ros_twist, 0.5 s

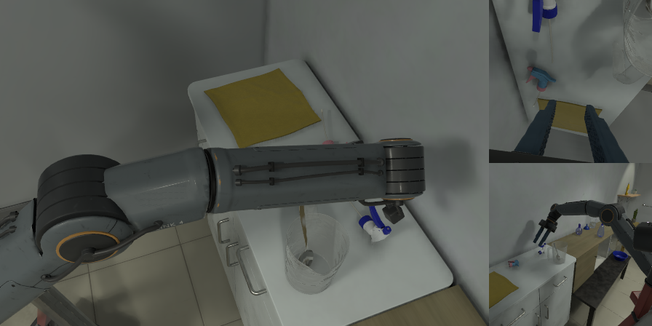R 521 612 171, -40 50 -77, -70 -71 -9, 45. Camera 594 41 869, -27 56 -78, 90 43 0

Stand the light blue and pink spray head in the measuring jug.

twist: {linear: {x: -0.029, y: 0.227, z: -0.143}, angular: {x: 0.07, y: 0.15, z: -0.38}}
gripper: {position: 0.045}
